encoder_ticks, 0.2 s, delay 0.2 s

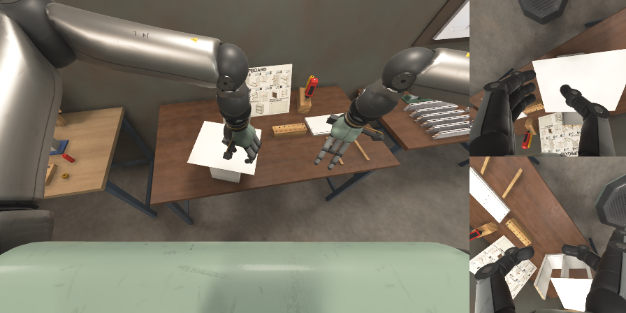R joints 113 63 -117 120 -75 -8 -9, 507 -349 364, 24 -8 -97, -87 43 -25, 40, tips 0 -30 129, 23 101 130, 0 28 130, -23 103 129. L joints 106 13 -104 110 -69 7 72, 453 -27 371, 5 -11 -99, 42 90 -8, 40, tips 0 30 145, 23 -28 146, 0 -28 146, -23 -27 146. Torso joints 922. Base. Head 0 57. Camera 128 -4 854, 54 0 -84, 0 -100 0
3334,2764,722,3410,1190,1951,1945,40,0,-30,129,23,101,130,0,28,130,-23,103,129,3259,2201,861,3300,1268,2132,2869,40,0,30,145,23,-28,146,0,-28,146,-23,-27,146,922,0,0,2048,2048,2700

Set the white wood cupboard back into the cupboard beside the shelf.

3333,2764,721,3406,1192,1952,1941,40,0,-29,129,23,103,129,0,28,131,-23,102,130,3235,2323,790,3511,1367,1815,2675,41,0,30,145,23,-28,147,0,-28,147,-23,-28,147,922,0,0,2048,2049,2700
